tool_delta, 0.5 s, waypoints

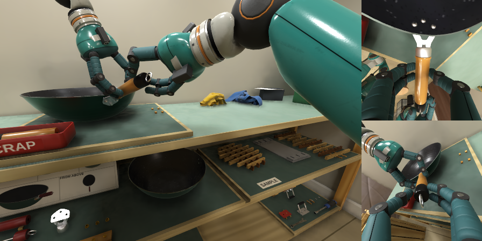R -82 10 332, -76 33 56, 63 57 53, 29, tips 0 -26 145, 12 19 145, -12 22 146. L -152 34 384, 40 91 1, 54 -24 81, 21, tips 0 20 145, 12 -18 146, -12 -18 146. Base. Camera 941, 0 30 95, 100 0 0

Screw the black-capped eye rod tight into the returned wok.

R500500501500501483508t500499501i500508501m500505500 L499501500500500500485t500465480i500529486m500532483 B500500500
